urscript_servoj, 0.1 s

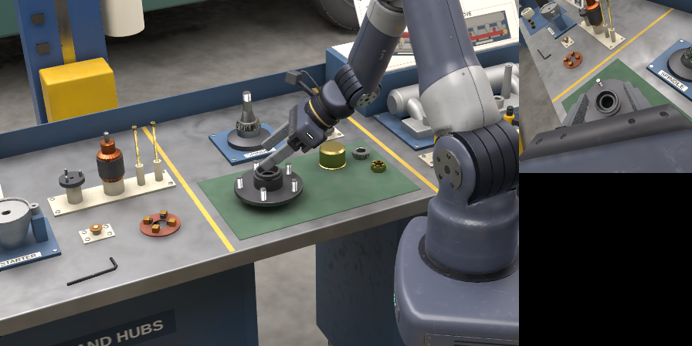R joints 54 39 112 92 41 39, 430 -259 94, 76 8 -65, 11 -99 1, 68. Torso joints 554. Base. Camera 181 1178 910, 16 -85 -51, -99 -16 -4
servoj([0.9427, 0.6826, 1.9562, 1.5989, 0.7192, 0.6767])
rq_move(97)
set_torso([0.554])
set_base([0.000, 0.000, 0.0000])

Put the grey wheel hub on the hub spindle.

servoj([0.9384, 0.6895, 1.9675, 1.6133, 0.7266, 0.6514])
set_base([0.000, 0.000, 0.0001])
